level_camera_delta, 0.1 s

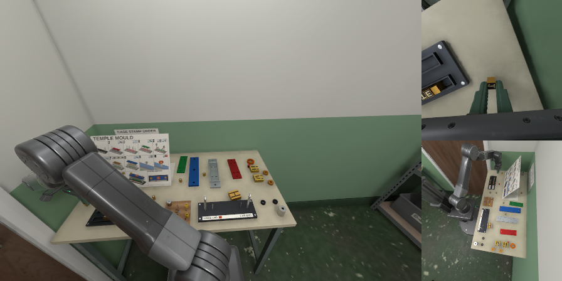R -590 639 426, 0 100 0, -96 0 28, 13. Base. Camera 678, 0 56 83, 100 0 0

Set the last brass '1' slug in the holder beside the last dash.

R505483497500476500488 B500500500
